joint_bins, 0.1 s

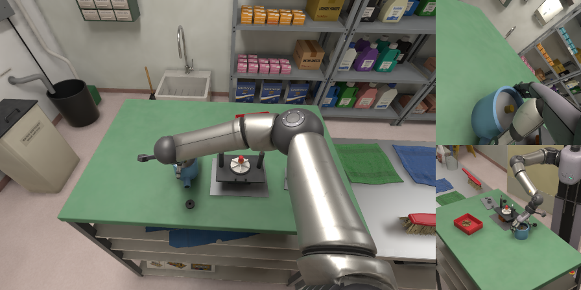R joints 98 28 63 93 -123 -74 108, 569 -89 51, 0 0 -100, 84 -55 0, 81, tips 13 -21 98, 18 98 99, 3 98 101, -10 99 97. Torso joints 827. Base. Head -22 48. Camera 125 -31 618, 62 -25 -74, -38 -93 0

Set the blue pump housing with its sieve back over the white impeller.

126 128 129 127 126 128 128 255 128 127 127 128 128 128 128 128 128 128 128 128 130 128 128 128 128 128
